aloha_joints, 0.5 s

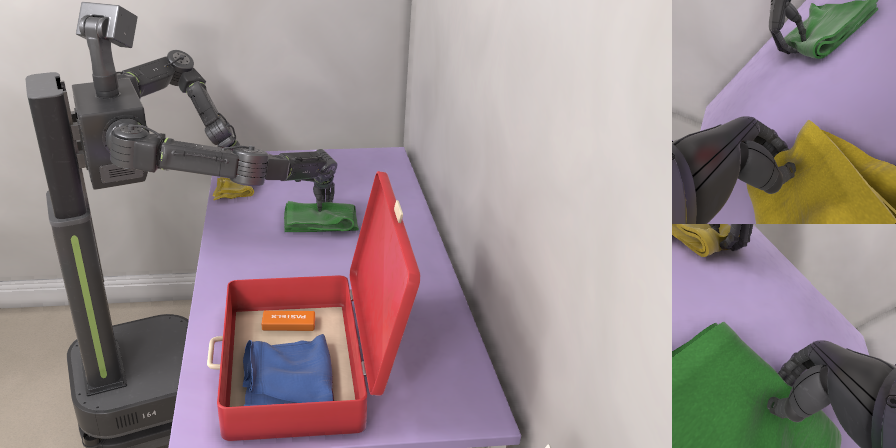R joints 80 26 -101 55 115 -49 -49, 630 -126 20, -4 -10 -99, 39 91 -11, 23, tips 12 22 104, 17 57 105, 3 58 105, -11 57 102, -23 59 92. L joints 94 42 -125 120 39 -50 83, 457 117 21, -9 3 -100, -94 33 9, 6, tips 14 -34 101, 17 -52 104, 3 -53 103, -11 -53 103, -24 -55 92. Torso joints 653. Base. Camera -70 -1941 1097, 33 80 -51, 92 -38 0
[1.647, 0.737, -2.183, 2.094, 0.679, -0.875, 1.440, 0.07, 0.014, -0.034, 0.101, 0.017, -0.052, 0.104, 0.003, -0.053, 0.103, -0.011, -0.053, 0.103, -0.024, -0.055, 0.092, 1.394, 0.448, -1.766, 0.965, 2.003, -0.849, -0.850, 0.29, 0.012, 0.022, 0.104, 0.017, 0.057, 0.105, 0.003, 0.058, 0.105, -0.011, 0.057, 0.102, -0.023, 0.059, 0.092, 0.653, 0.000, 0.000, 0.000]

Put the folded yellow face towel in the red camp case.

[1.639, 0.750, -2.186, 2.112, 0.662, -0.883, 1.448, 0.00, 0.016, -0.055, 0.091, 0.017, -0.036, 0.099, 0.004, -0.044, 0.102, -0.011, -0.047, 0.103, -0.023, -0.049, 0.092, 1.388, 0.467, -1.762, 0.978, 2.003, -0.848, -0.860, 0.00, 0.015, 0.052, 0.093, 0.017, 0.039, 0.099, 0.004, 0.048, 0.102, -0.011, 0.050, 0.102, -0.023, 0.052, 0.092, 0.653, 0.000, 0.000, 0.000]
